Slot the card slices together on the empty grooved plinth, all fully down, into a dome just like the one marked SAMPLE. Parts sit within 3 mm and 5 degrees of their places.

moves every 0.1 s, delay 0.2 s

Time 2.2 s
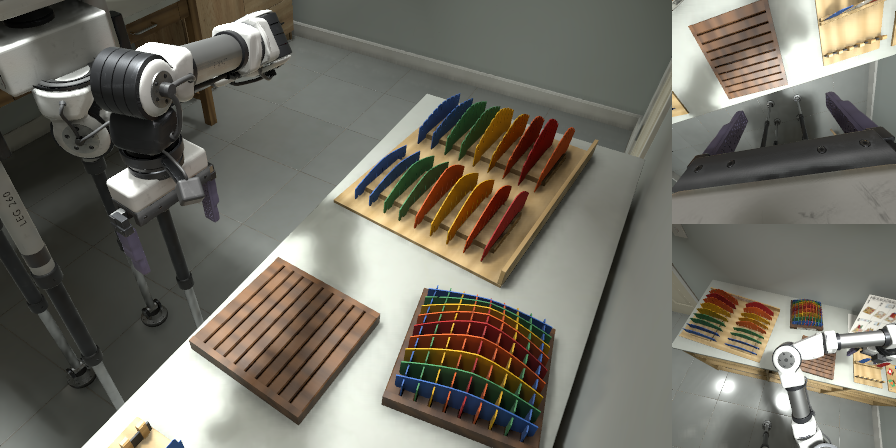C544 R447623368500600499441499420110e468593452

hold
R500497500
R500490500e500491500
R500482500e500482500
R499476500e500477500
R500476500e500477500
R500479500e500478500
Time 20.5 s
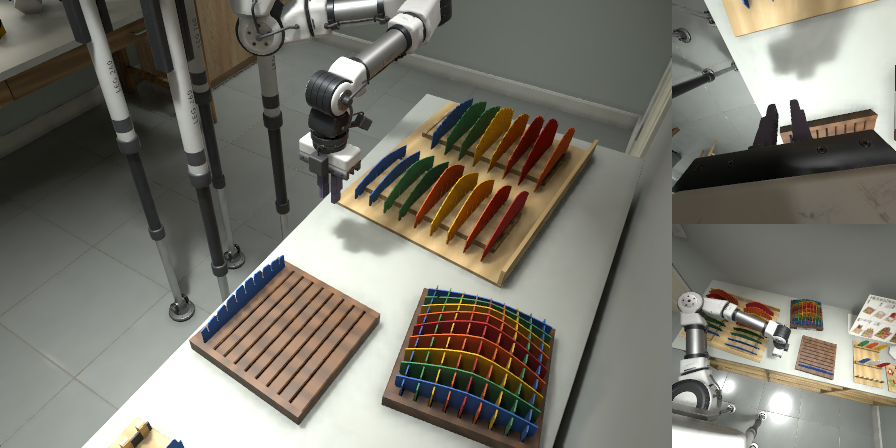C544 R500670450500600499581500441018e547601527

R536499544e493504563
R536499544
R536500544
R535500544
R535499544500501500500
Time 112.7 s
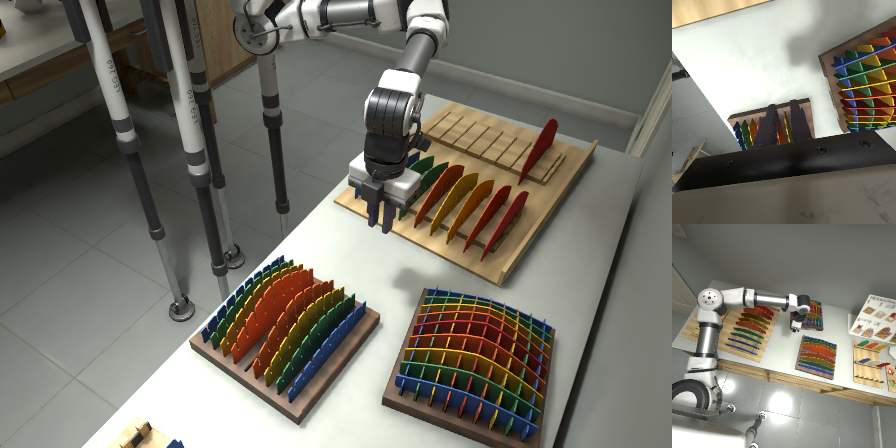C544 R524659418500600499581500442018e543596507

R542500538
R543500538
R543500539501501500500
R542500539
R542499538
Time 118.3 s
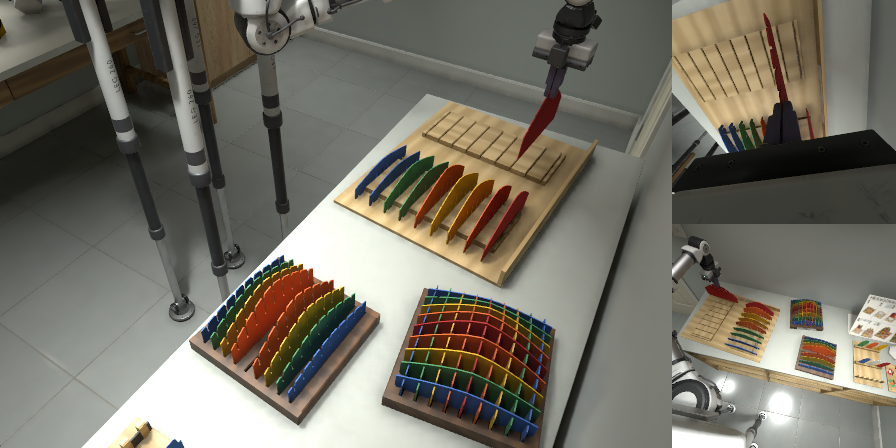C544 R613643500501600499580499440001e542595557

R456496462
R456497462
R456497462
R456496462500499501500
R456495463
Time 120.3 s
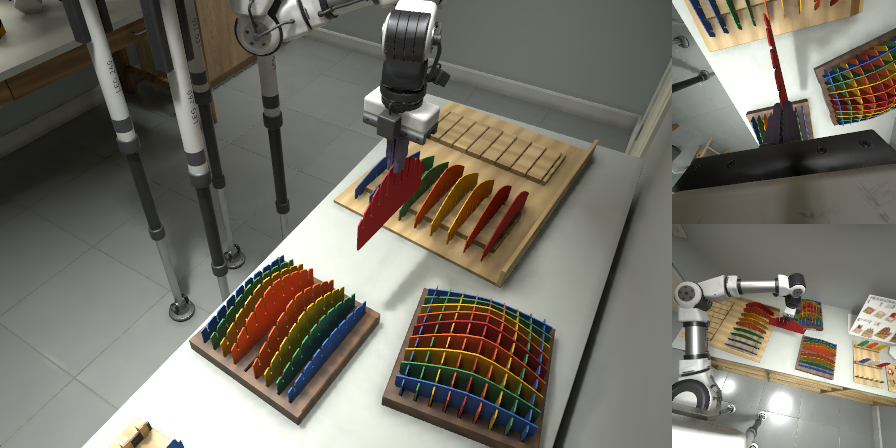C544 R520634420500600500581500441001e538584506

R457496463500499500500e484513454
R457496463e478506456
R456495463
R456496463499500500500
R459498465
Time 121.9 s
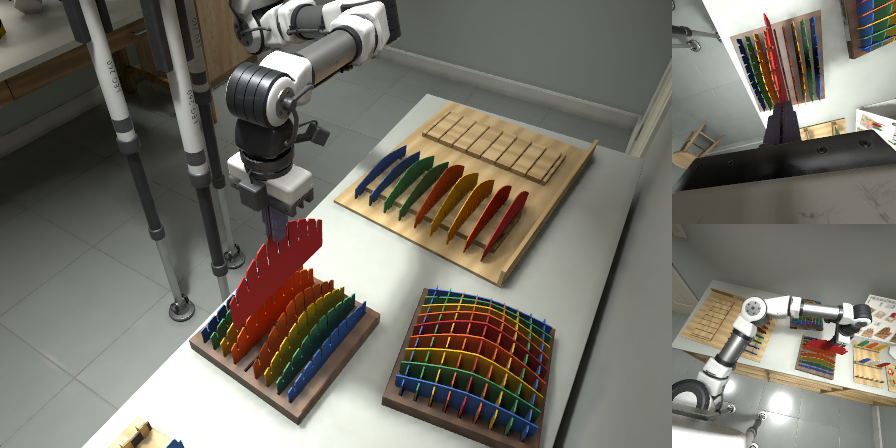C544 R477635383499600499582500442001e514588466

R500524500
R500532500
R501539500
R501540500
R500537501
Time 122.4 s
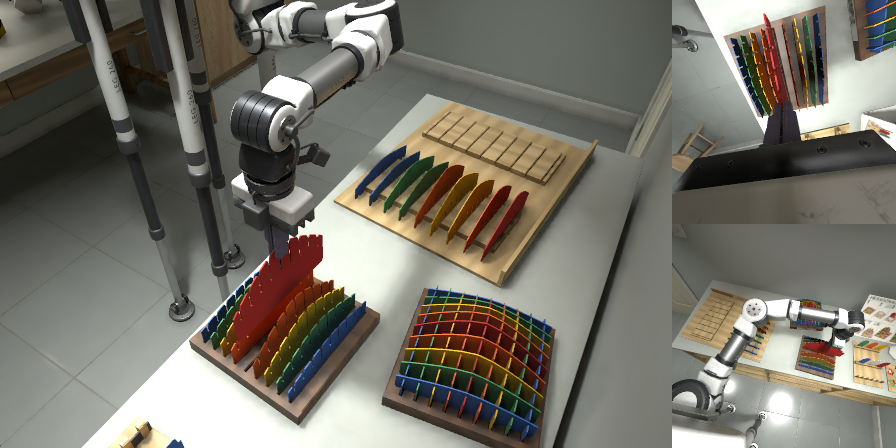C544 R478648383500600499582500442001e516594465

R500531501
R500523500
R500517500
R500512500
R500511500
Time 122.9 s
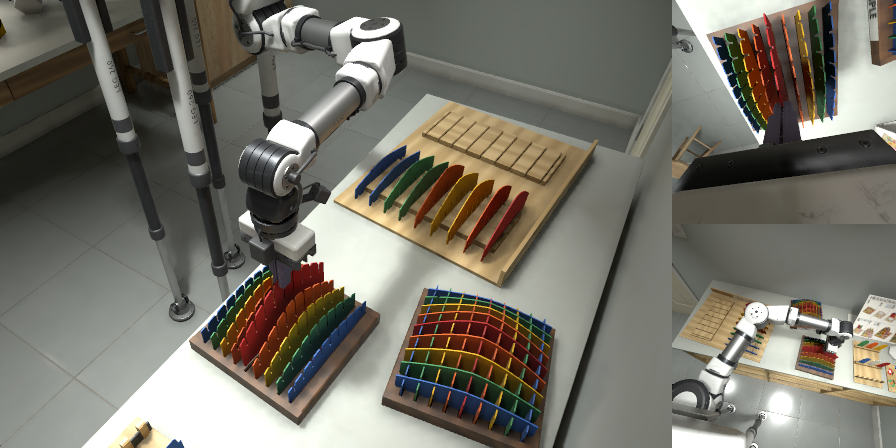C544 R478664383499600499582500442001e518602465

R500510500500500501500
R500511500
R500509500
R500507500
R500504500
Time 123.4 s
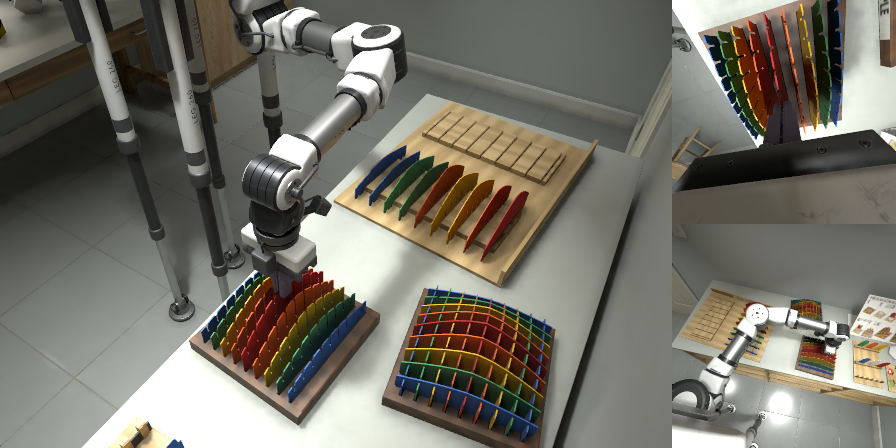C544 R478669383499600499582501442001e519604465

hold
hold
R500501500500500500510
R500501500500500500507
hold
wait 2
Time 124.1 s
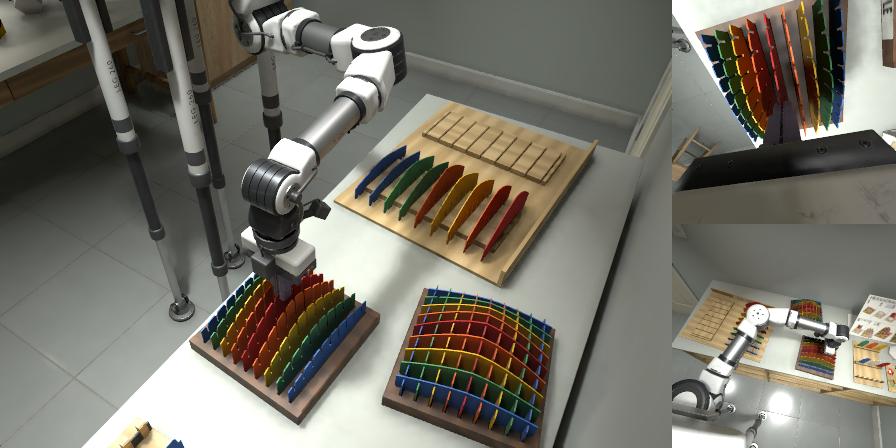C544 R478670383499600500582501442001e518605464

hold
hold
hold
R500494500
R501487501
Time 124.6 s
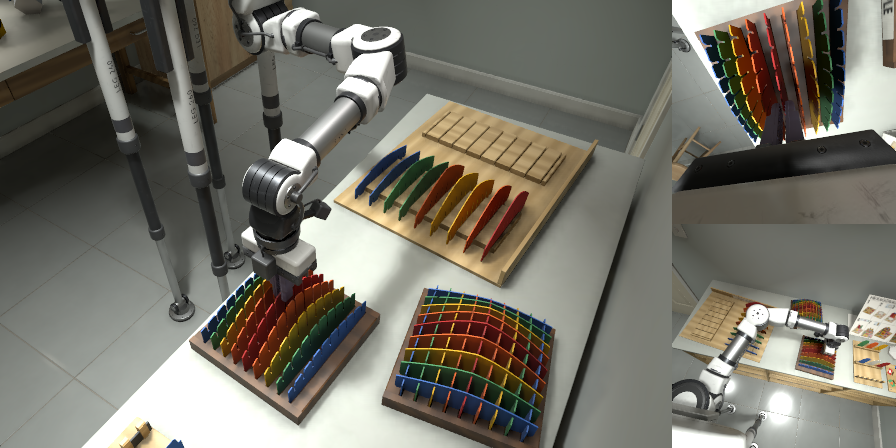C544 R478670383499600500582501442006e519605464

R502476504
R505470511500500500512
R511480526
R518494541
R522505548
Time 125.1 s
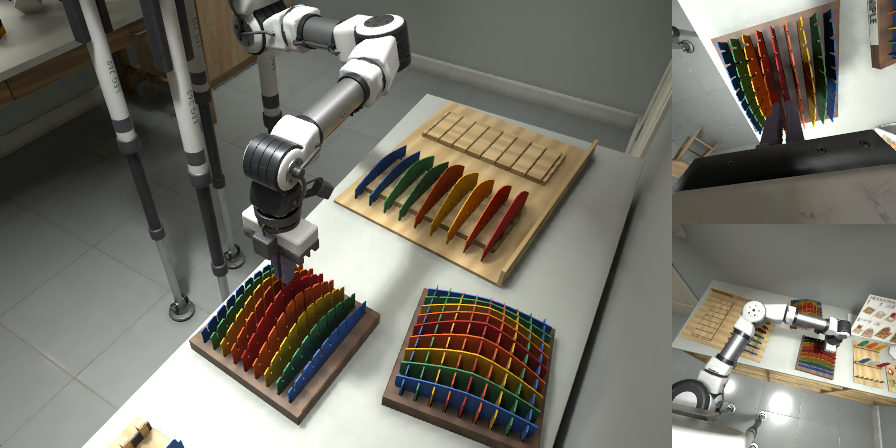C544 R480660389499600499582500442006e522599470

R522507549
R521508550500501500500
R521509550
R522509550
R521509549
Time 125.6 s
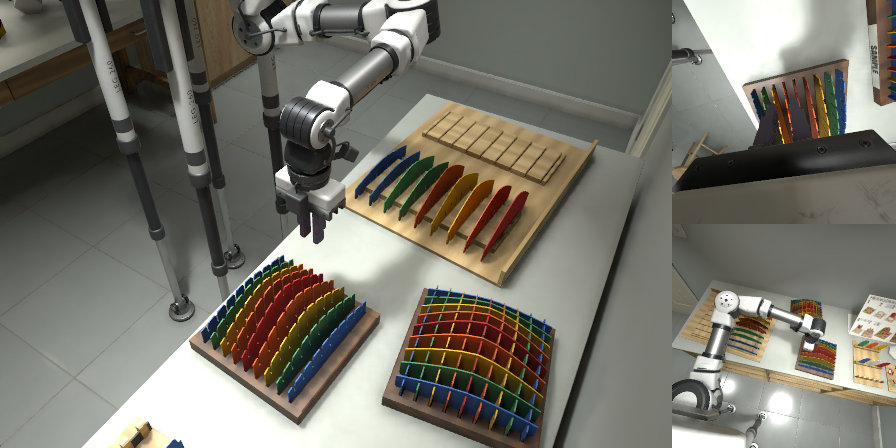C544 R491663415500600498581499441018e538597493

R521509549
R521509549501501500500
R521508549
R521508549
R522508550
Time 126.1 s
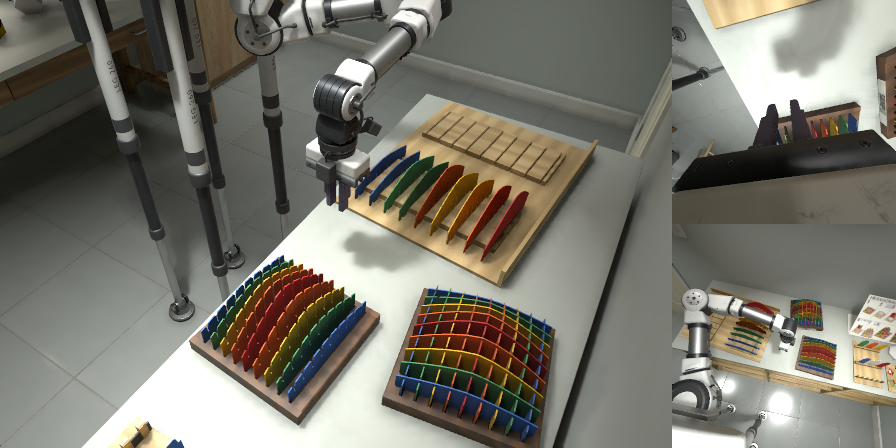C544 R502668441500600499581499441018e546597520

R522508550501501500500
R521508549
R521509548
R521509549
R521508549e482508560
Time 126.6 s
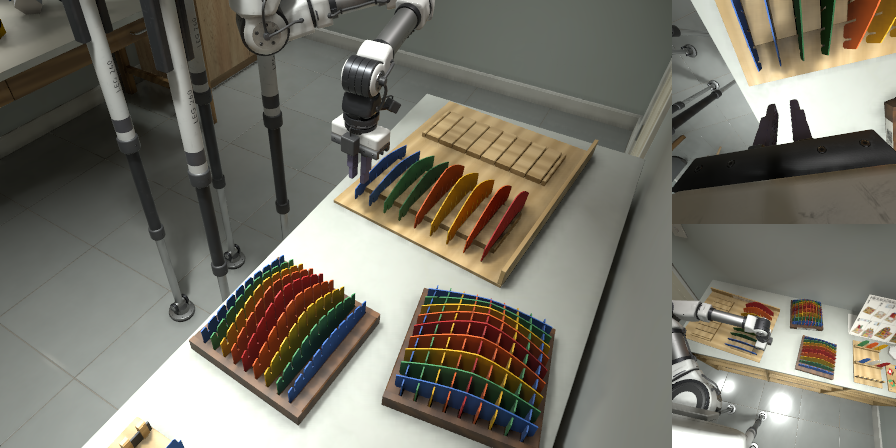C544 R514672467500600499580499440018e544598552

R520509547e479509556
R519511544501501500500e476505550
R516513536e479505539
R511514527e484506527
R507512516
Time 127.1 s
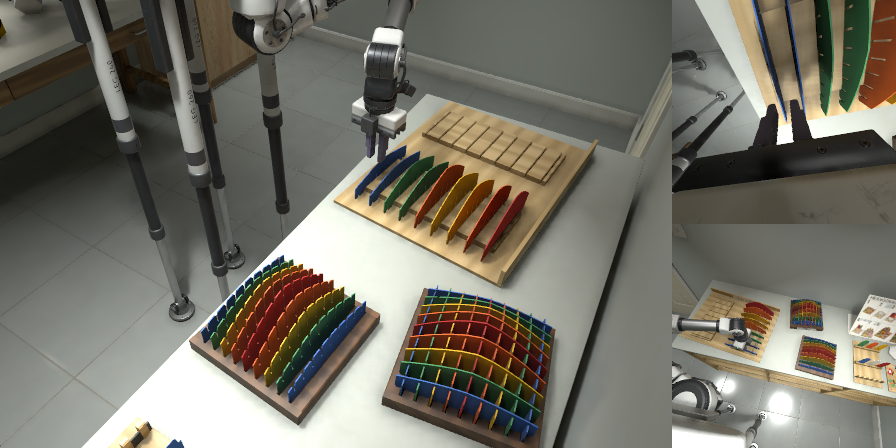C544 R524677491500600499579499439018e533602580

R503510507
R501506501
R500502500
hold
hold
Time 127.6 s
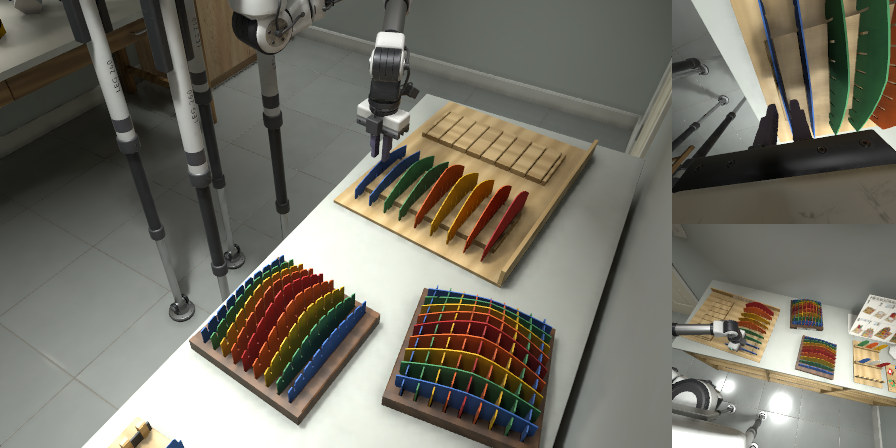C544 R526682495500600500580499439018e530604584

hold
R500503500
R501507500
R501511500
R500512500
R500510500
R500507500
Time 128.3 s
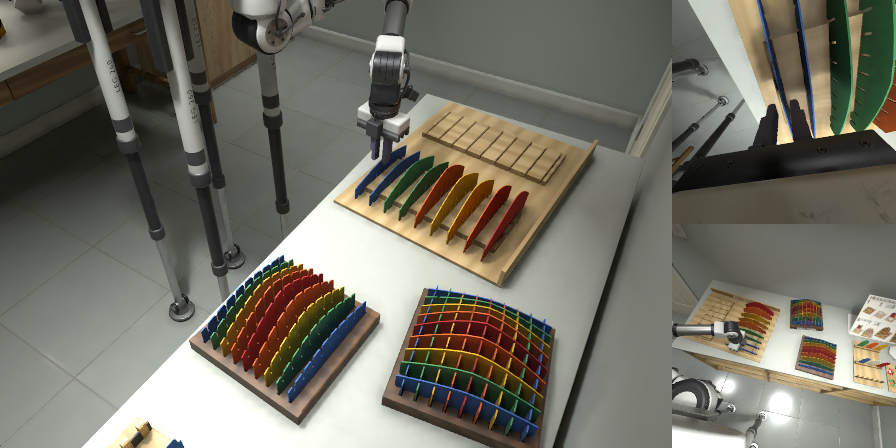C544 R526685495500600500580500439018e531606583

hold
hold
hold
R500500500500500500482
hold
hold
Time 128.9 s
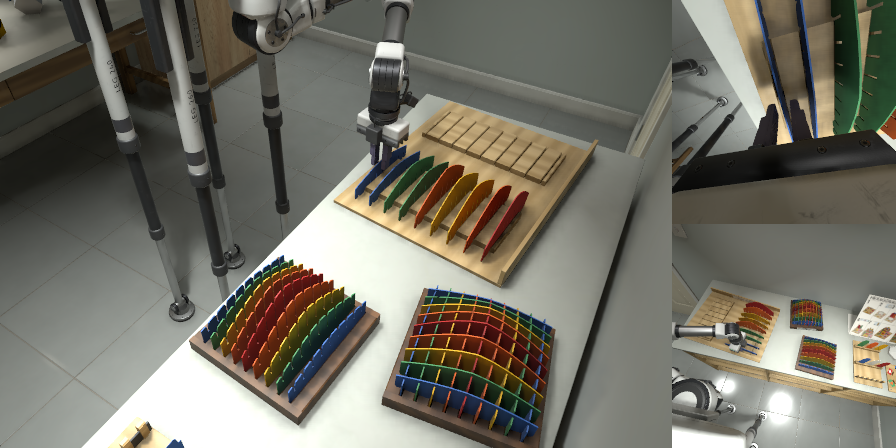C544 R526688495500600500580499439018e531607583

hold
hold
hold
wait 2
R500493500
R500485500
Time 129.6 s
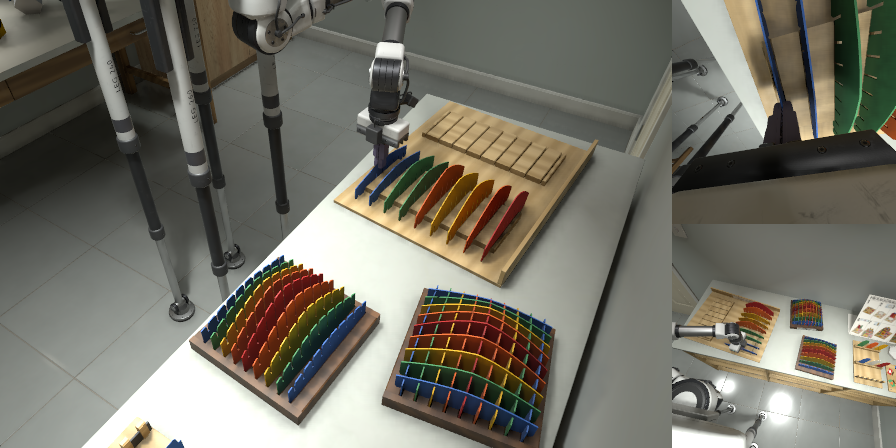C544 R526688495500600500580500439001e531607583

R500474499
R498465495500502500500
R492463482500506500500
R484466468500511500500
R479476457500514500500
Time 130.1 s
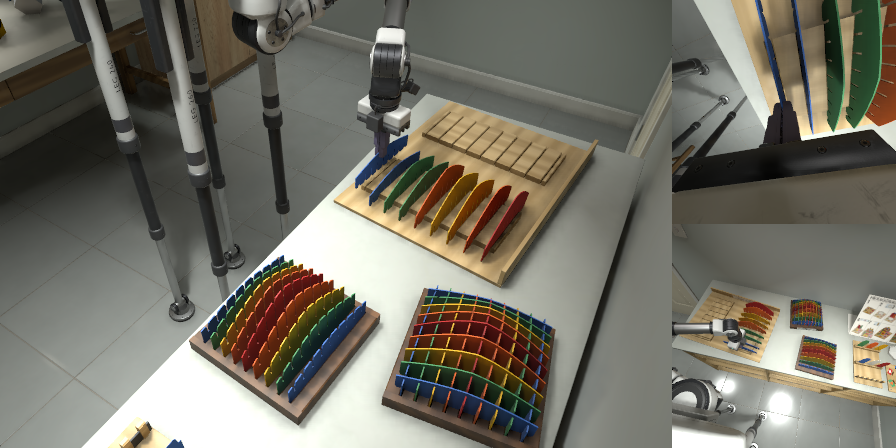C544 R525675494501600500578499438001e531599581

R476485452500516500500
R475490450500517500500
R474491449500517500500
R474491449500517500500
R475490450499518500500
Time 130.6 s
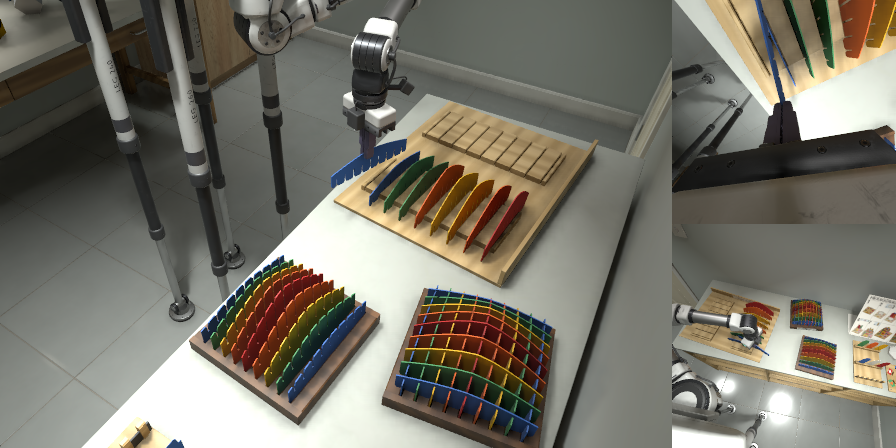C544 R513665470501600500558499419001e543594551

R475490450499517500500
R474491450500517500500
R474491449500517500500
R475491449499517500500
R475490450499517500500
